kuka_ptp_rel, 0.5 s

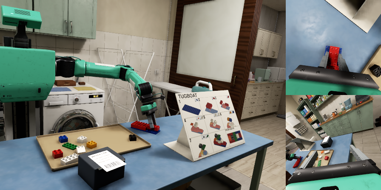R joints 41 65 -38 136 37 -44 -116, 569 -208 227, 83 48 -27, 39 -86 -33, 110. L joints 79 76 -86 95 -109 69 49, 610 561 39, 32 15 -93, 43 -90 0, 31. Torso joints 583. Base. Camera 1438 -189 431, -77 61 -20, 61 79 8

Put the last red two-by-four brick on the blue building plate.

R: PTP_REL {A1 0.10, A2 -0.14, A3 -0.08, A4 -0.08, A5 0.01, A6 -0.10, A7 -0.08}
L: PTP_REL {A1 -0.87, A2 -0.21, A3 -0.29, A4 -0.49, A5 -0.33, A6 -1.12, A7 0.09}
L: GRIP(0.0)
